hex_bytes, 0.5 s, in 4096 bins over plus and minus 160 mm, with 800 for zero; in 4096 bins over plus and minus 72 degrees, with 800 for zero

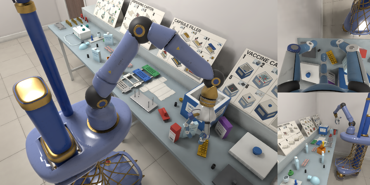R 247 677 435, -14 90 -42, -13 40 91, 42, tips 0 -29 147, 25 14 147, -25 15 147. Base. Camera 906, 0 69 72, 100 0 0

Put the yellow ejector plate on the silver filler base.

4F299286E66971F91FB4E800800800800800800800800800800800800
